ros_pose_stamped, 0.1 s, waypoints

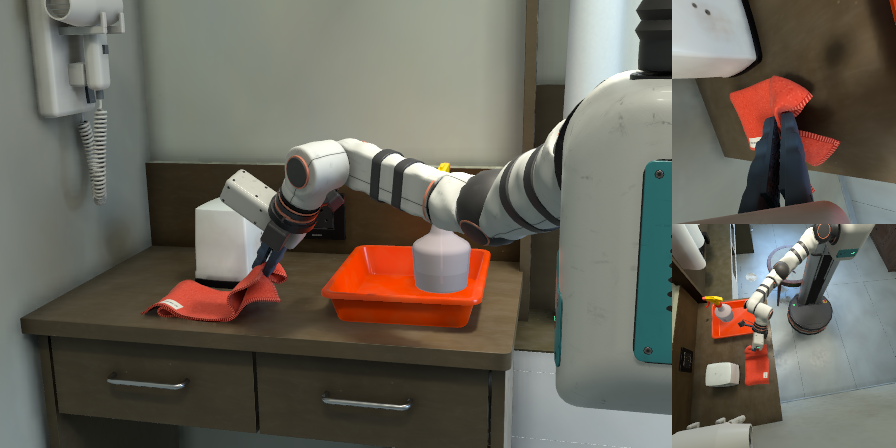R 538 -567 862, 50 -38 -78, -83 3 -55, 5. Camera 130 547 1204, 25 -94 -23, -97 -25 -3
pose: {position: {x: 0.5377, y: -0.5671, z: 0.8619}, orientation: {x: -0.617, y: 0.714, z: -0.324, w: 0.070}}
gripper: {position: 0.0050}

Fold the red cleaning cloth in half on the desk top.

pose: {position: {x: 0.5021, y: -0.5636, z: 0.8265}, orientation: {x: -0.649, y: 0.717, z: -0.253, w: 0.006}}
gripper: {position: 0.0001}
